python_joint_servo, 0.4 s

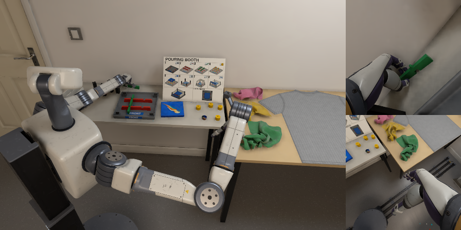R joints 67 65 -37 89 84 -100 50, 540 -392 1075, -24 49 -84, 85 -31 -42, 96, tips 15 -12 123, 21 106 124, 4 106 125, -13 107 122, -28 104 102. L joints 56 32 -36 35 3 -34 36, 775 556 822, 24 38 -90, -86 -34 -37, 22, tips 15 -28 124, 24 -66 126, 6 -66 125, -10 -40 66, -21 -40 60. Torso joints 660. Base. Camera -188 -730 1846, 58 50 -65, 65 -76 -1
right.servo_j([1.172, 1.126, -0.648, 1.555, 1.465, -1.738, 0.879])
right.gripper.move(0.096)
right.move_thumb(0.015, -0.012, 0.123)
right.move_index(0.021, 0.106, 0.124)
right.move_middle(0.004, 0.106, 0.125)
right.move_ring(-0.013, 0.107, 0.122)
right.move_little(-0.028, 0.104, 0.102)
left.servo_j([0.969, 0.566, -0.622, 0.618, 0.052, -0.601, 0.634])
left.gripper.move(0.022)
left.move_thumb(0.015, -0.028, 0.124)
left.move_index(0.024, -0.066, 0.126)
left.move_middle(0.006, -0.066, 0.125)
left.move_ring(-0.010, -0.040, 0.066)
left.move_little(-0.021, -0.040, 0.060)
torso.move(0.660)
base.move(0.000, 0.000, 0.000)

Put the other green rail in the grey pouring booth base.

left.servo_j([0.968, 0.566, -0.623, 0.618, 0.051, -0.600, 0.635])
left.gripper.move(0.011)
left.move_thumb(0.015, -0.032, 0.124)
left.move_index(0.024, -0.057, 0.125)
left.move_middle(0.006, -0.059, 0.125)
left.move_little(-0.022, -0.040, 0.059)
